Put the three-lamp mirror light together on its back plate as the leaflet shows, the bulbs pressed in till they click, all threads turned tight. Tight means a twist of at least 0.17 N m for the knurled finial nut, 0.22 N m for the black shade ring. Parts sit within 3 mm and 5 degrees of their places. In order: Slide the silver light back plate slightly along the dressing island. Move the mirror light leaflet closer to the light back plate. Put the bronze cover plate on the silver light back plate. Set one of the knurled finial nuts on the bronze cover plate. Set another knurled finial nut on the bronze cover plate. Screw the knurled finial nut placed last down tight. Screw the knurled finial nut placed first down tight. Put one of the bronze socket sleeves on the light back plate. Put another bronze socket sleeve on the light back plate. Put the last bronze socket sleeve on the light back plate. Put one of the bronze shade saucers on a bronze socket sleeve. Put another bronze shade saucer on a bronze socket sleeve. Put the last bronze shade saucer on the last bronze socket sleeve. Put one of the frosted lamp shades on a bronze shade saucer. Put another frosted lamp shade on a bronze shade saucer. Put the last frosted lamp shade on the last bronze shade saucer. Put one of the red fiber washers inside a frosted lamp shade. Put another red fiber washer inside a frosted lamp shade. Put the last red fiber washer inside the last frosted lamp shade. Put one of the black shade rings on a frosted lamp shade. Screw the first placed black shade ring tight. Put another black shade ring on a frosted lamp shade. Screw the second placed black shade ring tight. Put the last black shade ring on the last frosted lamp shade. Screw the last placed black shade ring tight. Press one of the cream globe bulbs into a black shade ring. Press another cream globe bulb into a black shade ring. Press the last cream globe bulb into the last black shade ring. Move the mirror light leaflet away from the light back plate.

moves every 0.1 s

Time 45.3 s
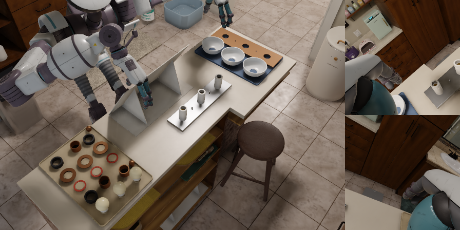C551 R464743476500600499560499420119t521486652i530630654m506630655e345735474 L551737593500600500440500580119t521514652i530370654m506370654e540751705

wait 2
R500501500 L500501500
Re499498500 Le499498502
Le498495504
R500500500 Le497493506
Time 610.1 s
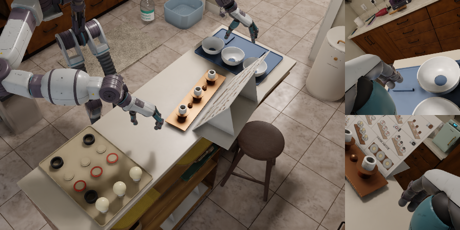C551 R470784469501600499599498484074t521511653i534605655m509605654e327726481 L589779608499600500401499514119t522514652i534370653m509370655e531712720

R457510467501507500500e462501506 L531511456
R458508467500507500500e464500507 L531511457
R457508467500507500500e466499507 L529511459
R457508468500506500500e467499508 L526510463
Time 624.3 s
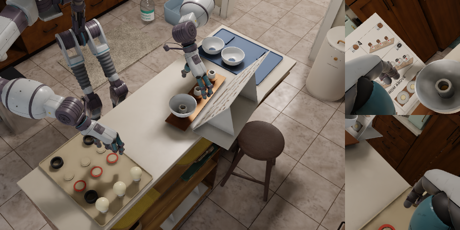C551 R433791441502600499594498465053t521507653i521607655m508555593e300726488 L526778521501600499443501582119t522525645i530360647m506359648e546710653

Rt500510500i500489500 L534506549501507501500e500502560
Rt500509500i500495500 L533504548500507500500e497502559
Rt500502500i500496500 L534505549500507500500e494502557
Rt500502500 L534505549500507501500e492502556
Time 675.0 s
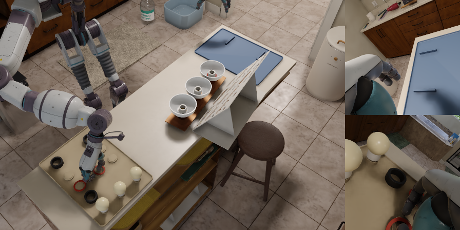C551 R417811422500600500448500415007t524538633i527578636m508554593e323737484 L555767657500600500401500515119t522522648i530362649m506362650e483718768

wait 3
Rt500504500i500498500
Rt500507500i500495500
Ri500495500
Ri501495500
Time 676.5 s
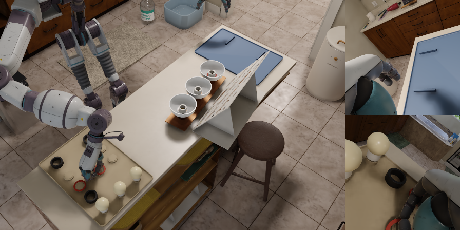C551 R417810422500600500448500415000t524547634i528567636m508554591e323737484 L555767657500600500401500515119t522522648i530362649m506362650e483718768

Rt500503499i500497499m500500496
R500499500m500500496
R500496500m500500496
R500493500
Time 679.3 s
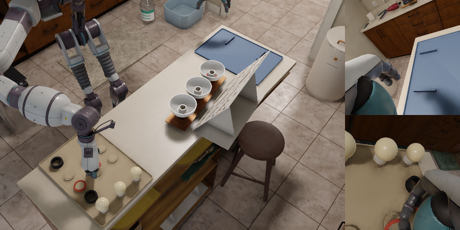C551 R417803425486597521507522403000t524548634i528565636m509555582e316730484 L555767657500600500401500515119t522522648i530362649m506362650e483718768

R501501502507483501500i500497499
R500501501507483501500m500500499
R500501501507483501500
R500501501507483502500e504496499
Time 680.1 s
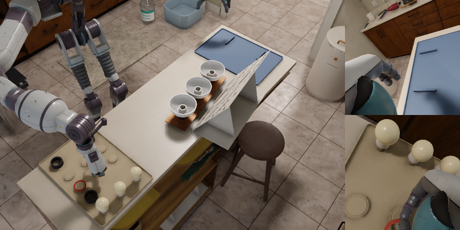C551 R416803426470591528547540422000t524548634i528565636m509555581e318729483 L555767657500600500401500515119t522522648i530362649m506362650e483718768

R501501502507483502500
R500501502507483502500
R500501502507483501500
R501502503507483501500e511500498
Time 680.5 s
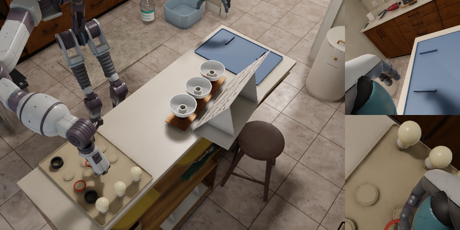C551 R416804427459587528565549443000t524548634i528565636m509555581e322730483 L555767657500600500401500515119t522522648i530362649m506362650e483718768

R501502502507483502500
R501501502507483502500
R501500503507483502500
R500501503507483502500
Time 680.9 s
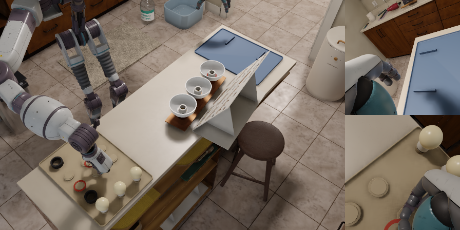C551 R416804428450583525575556465000t524548634i528565636m509555581e327731482 L555767657500600500401500515119t522522648i530362649m506362650e483718768

R500501503507483502500
R501501502507483502500
R501501502507483502500
R501501503507483502500e519499499
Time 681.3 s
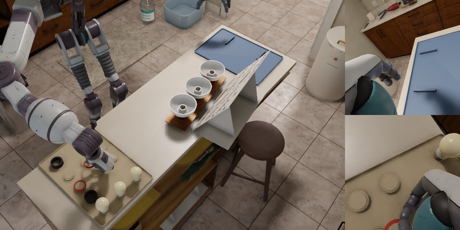C551 R416804429444580521580559487000t524548634i528565636m509555581e334732482 L555767657500600500401500515119t522522648i530362649m506362650e483718768

R500501503507484502500
R501500502504490502500
R500501501502496501500
hold
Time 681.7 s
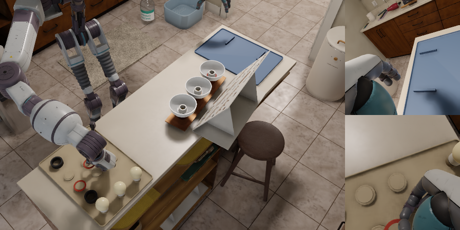C551 R416805430439578517579561504000t524548634i528565636m509555581e339732481 L555767657500600500401500515119t522522648i530362649m506362650e483718768

R500500500500500500500
hold
R500506501501501501500
R501511501503501502500
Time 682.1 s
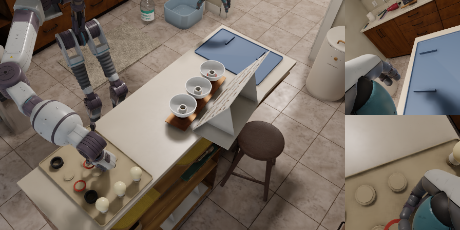C551 R416806430439577518579562504000t524548634i528565636m509555581e340732482 L555767657500600500401500515119t522522648i530362649m506362650e483718768

R501514501504501502500t501505497i500498499
R500512500503501502500
R500510500
R500508500
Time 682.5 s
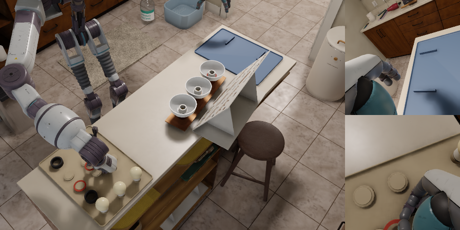C551 R416810430438575521578563505000t524547634i528564635m509555581e344735482 L555767657500600500401500515119t522522648i530362649m506362650e483718768

R499508500
hold
hold
hold
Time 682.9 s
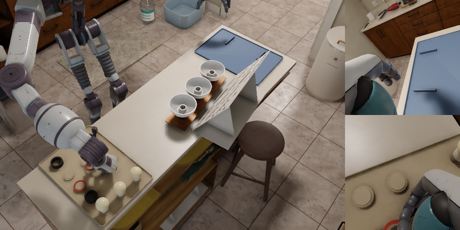C551 R416810430438576521578562505000t524546634i528563635m509555581e344735482 L555767657500600500401500515119t522522648i530362649m506362650e483718768

R498504500t501505497i500501500
R498501500t500502499
R499500500t500499500
R499499500
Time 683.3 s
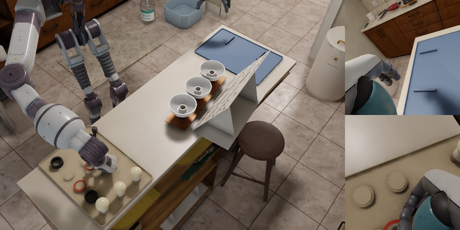C551 R416810430438575521578563505000t524546634i528564635m509555581e343735482 L555767657500600500401500515119t522522648i530362649m506362650e483718768

R499493500t500498500i500501500
R499485500500500500500t500498500i500502500
R499483500499500495500t500497500i499506500m500500503
R499487501497500491500t500494500i499510501m500500507e473493499
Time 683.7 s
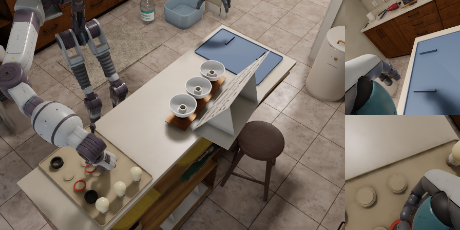C551 R416804430441578520580560505000t524543634i528568635m509555583e341733482 L555767657500600500401500515119t522522648i530362649m506362650e483718768

R497491501496500487500t500492500i498512501m500499509e463495500
R497491501495500484500i499509500
R496491501495500483500m500500504
R496491501495501483500t500500499m500500503
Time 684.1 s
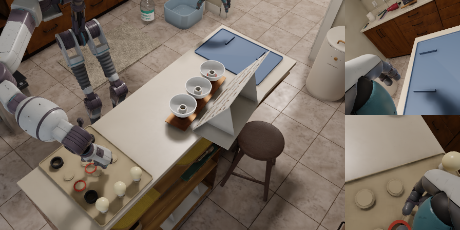C551 R416801430458590514591542501010t524536634i526579635m509554591e325732482 L555767657500600500401500515119t522522648i530362649m506362650e483718768

R497492501495501482500t500502499
R497492501495500482500
R496492501494500482500t500501500
R496492501494500483500
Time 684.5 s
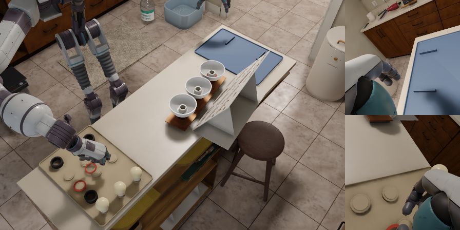C551 R416798430482598505598519498008t524538633i526579635m509554593e309734486 L555767657500600500401500515119t522522648i530362649m506362650e483718768

R496492501495500483500
R496494501496500484500
R497496500497501489500
R499499500
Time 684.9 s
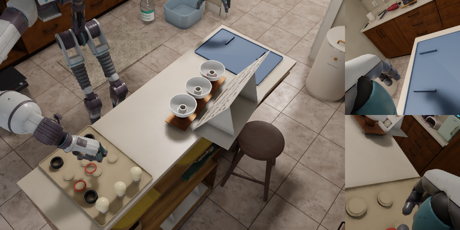C551 R415796430499600500600501497009t524537633i526579635m509554593e297735491 L555767657500600500401500515119t522522648i530362649m506362650e483718768

hold
hold
hold
hold
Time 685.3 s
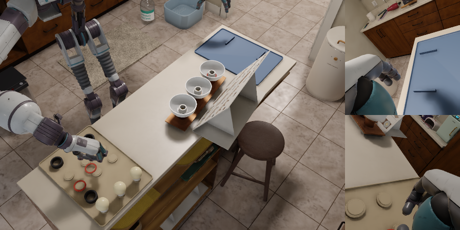C551 R416796430500600500600500497009t524537633i526579635m509554593e297735491 L555767657500600500401500515119t522522648i530362649m506362650e483718768

R498498500500492499500
R496496499500485499500e508500497
R496496498500482499500e511500496
R496496498501482500500e514500495
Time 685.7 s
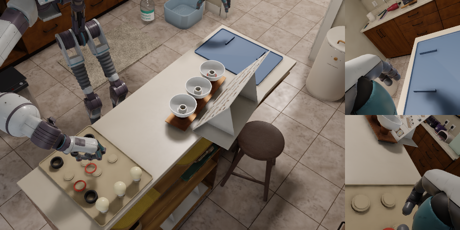C551 R414794430501600499598499517009t524537633i526579635m509554593e299735490 L555767657500600500401500515119t522522648i530362649m506362650e483718768

R496496498501482500500
R496494498501482500500
R496495498500482500500
R496495498500482500500
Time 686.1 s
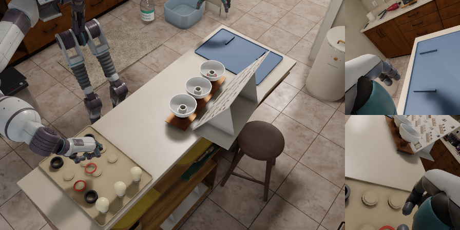C551 R412792429502600500591498542009t524537633i526579635m509554593e305736488 L555767657500600500401500515119t522522648i530362649m506362650e483718768

R496496498501482500500
R496496498501483500500
R498498499500489500500
R499498499500496501500
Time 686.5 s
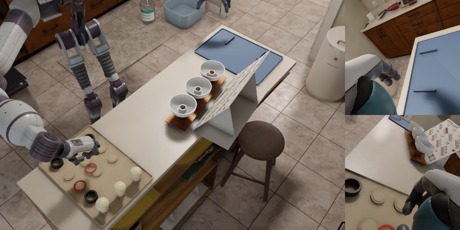C551 R411791429503600501581497559009t524537633i526579635m509554593e311737486 L555767657500600500401500515119t522522648i530362649m506362650e483718768

hold
hold
hold
Rt500496505i498505507
Rt500483516i496521517
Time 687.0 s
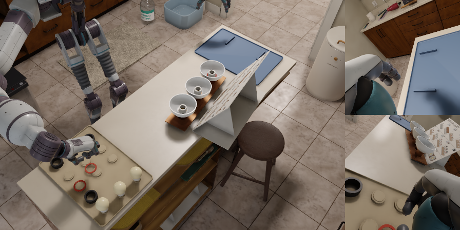C551 R411791429502600501581498559009t524537633i526579635m509554593e312737486 L555767657500600500401500515119t522522648i530362649m506362650e483718768

Rt499465520i495538518
Rt501457512i498538509
Rt499468503i500527500
Rt498483498
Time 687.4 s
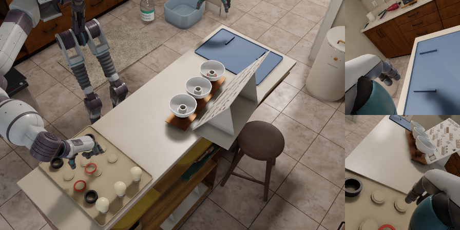C551 R411791429502600501581498559071t524497654i521622655m509554593e312737486 L555767657500600500401500515119t522522648i530362649m506362650e483718768

hold
hold
Rt499499500
hold
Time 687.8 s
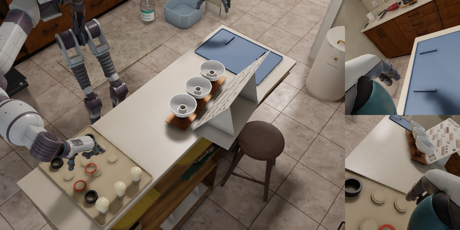C551 R411791429502600501581498559085t522486652i522628653m509554593e312737486 L555767657500600500401500515119t522522648i530362649m506362650e483718768

hold
R500500500500508500500t500503501i500498501
R500500500500515500500t500506501i500495501e481497505
R499500501500519499500t500509501i500492501
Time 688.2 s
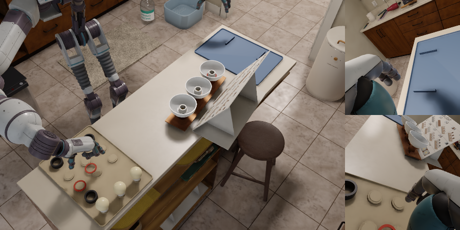C551 R411791429501600501586498550080t522489653i522625654m509554593e309736487 L555767657500600500401500515119t522522648i530362649m506362650e483718768

R498500500500519499500t500509500i500491500
R498501501501519499500t500510500i500490500
R499500500501519499500t499510500i499490500
R500500500500519499500t499511500i499490500
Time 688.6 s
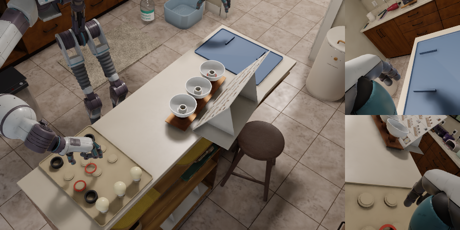C551 R411791429502600502597497525061t522502653i522612655m509554593e300736490 L555767657500600500401500515119t522522648i530362649m506362650e483718768

R500500500500519499500t500511500i500490500e480493506
R499500501500519499500t500511500i500489500
R499500501500519499500t500511500i500495500
R499500500500519499500t500504500i500495500
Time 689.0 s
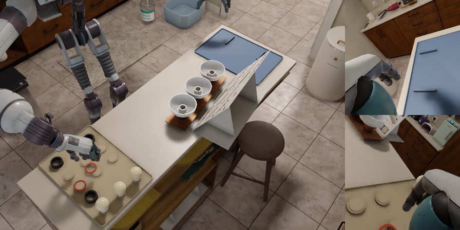C551 R411791429503600501600497494039t521517653i521600655m509554593e292733492 L555767657500600500401500515119t522522648i530362649m506362650e483718768

R500500500500519499500t500503500
R500500500500519500500i500496500
R500500501500519500500t501513499i502487499m500500497
R499500500500519499500t500501500i500499500m500501500
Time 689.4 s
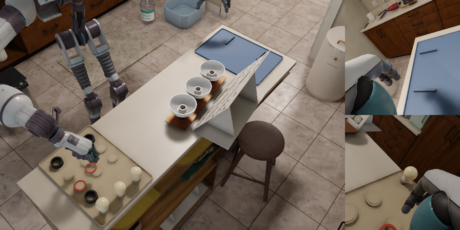C551 R411791429504600501596497471033t521521653i522593654m509554592e287731494 L555767657500600500401500515119t522522648i530362649m506362650e483718768

R499500500500519499500i500503500m500500501
R499500500500519500500e494494502
R500500501500519500500t500498500
R500500500500519500500
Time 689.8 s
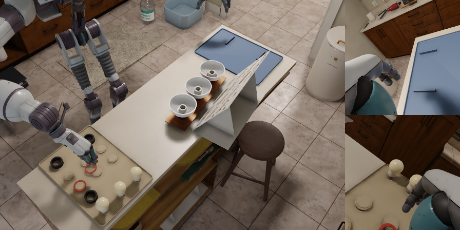C551 R410791429505600500584496446035t521519653i522596655m509554593e285729495 L555767657500600500401500515119t522522648i530362649m506362650e483718768

R500501501500519500500
R500500500500519500500
R500501501500519500500
R500501500500519500500
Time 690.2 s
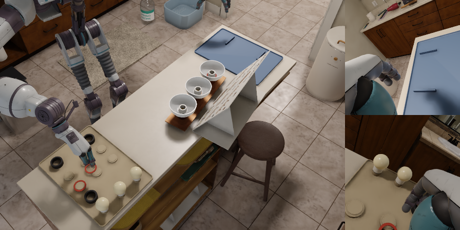C551 R410791429505600499563496423035t521519653i522596655m509554593e284730496 L555767657500600500401500515119t522522648i530362649m506362650e483718768

R500500500500519500500
R500499500500519500500e506500497
R500500501500519500500
R500500500500519501500
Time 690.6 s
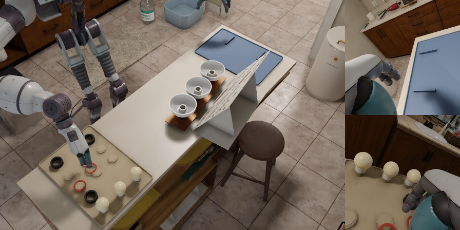C551 R410791429506600498543496410035t521519653i522596655m509554593e287731495 L555767657500600500401500515119t522522648i530362649m506362650e483718768

R500501500500519501500
R500500500500519501500
R500500500500519500500
R500500501501518500500
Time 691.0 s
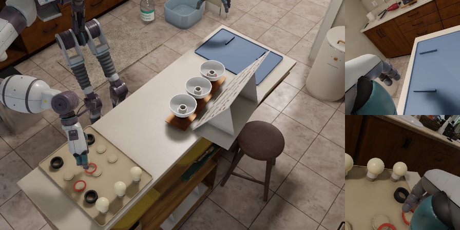C551 R410791429506600497514496401035t521519653i522596655m509554593e291733493 L555767657500600500401500515119t522522648i530362649m506362650e483718768

R500501501501518501500
R500501500500519501500e518503493
R501501500500519501500
R500500500501519501500
